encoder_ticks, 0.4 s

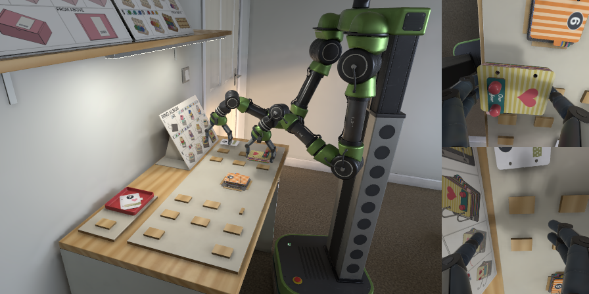R joints -10 13 105 -14 -81 -160, 586 -159 911, -1 1 -100, -98 22 1, 108, tips 0 -63 145, 12 62 147, -12 62 147. L joints -35 -10 132 -12 -84 -164, 383 35 914, 0 0 -100, 96 -28 0, 97, tips 0 57 146, 12 -57 146, -12 -57 146. Torso joints 623. Base. Camera 508 1303 1515, 4 -91 -40, -100 -5 1
1935,2201,3237,1887,1125,229,108,0,-63,145,12,62,147,-12,62,147,1647,1939,3544,1910,1097,184,97,0,57,146,12,-57,146,-12,-57,146,623,0,0,2048

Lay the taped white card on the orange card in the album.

1934,2202,3237,1886,1125,229,108,0,-62,145,12,62,147,-12,62,147,1648,1939,3545,1912,1097,183,82,0,47,147,12,-50,147,-12,-49,148,623,-24,-82,2049
